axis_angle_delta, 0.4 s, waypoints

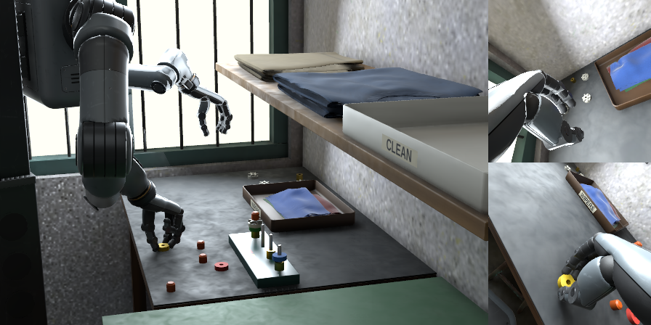R 218 -103 18, 0 0 -100, 98 20 0, 19, tips 16 27 124, 25 61 124, 6 63 124, -13 42 58. L 532 212 190, 4 -1 -100, -100 8 -4, 35, tips 17 -21 124, 26 -72 125, 6 -73 124, -15 -73 121. Base. Camera -443 -1588 633, 49 83 -26, 86 -51 -1

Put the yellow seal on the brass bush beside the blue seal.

right position: 0.3 -0.9 2.9; rotation: -0.32 -0.68 -0.66 0.7; gripper: 0.4; thumb: 0.3 2.2 -0.7; index: -0.1 -1.0 -0.3; middle: 0.0 -1.0 -0.4; ring: 0.0 0.1 -0.1
left position: 0.0 0.0 0.0; gripper: 3.5; thumb: 0.0 0.0 0.0; index: 0.0 0.0 0.0; middle: 0.0 0.0 0.0; ring: 0.0 0.0 0.0
base: 0.0 0.0 0.0
